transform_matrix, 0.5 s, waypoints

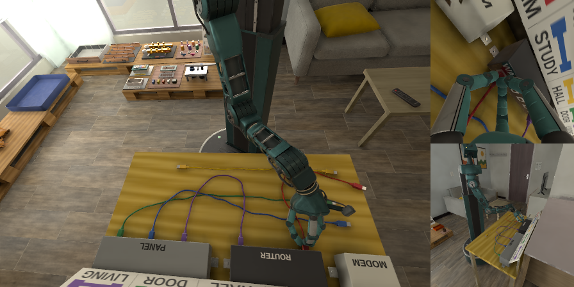R 395 479 49, 69 37 -62, 68 -62 39, 7, tips 0 -17 151, -4 -2 145, -13 8 151. Base. Camera 574 367 684, -42 -39 -82, -57 82 -10
matrix: 0.242 0.681 0.691 0.395 0.693 -0.620 0.368 0.479 0.679 0.390 -0.622 0.049; gripper: 0.007; thumb: 0.000 -0.017 0.151; index: -0.004 -0.002 0.145; middle: -0.013 0.008 0.151
base: 0.000 0.000 0.000

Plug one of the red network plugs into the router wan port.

matrix: 0.256 0.661 0.705 0.376 0.689 -0.636 0.346 0.458 0.678 0.397 -0.619 0.063; gripper: 0.024; thumb: 0.000 -0.027 0.151; index: 0.015 0.009 0.150; middle: -0.020 0.011 0.151
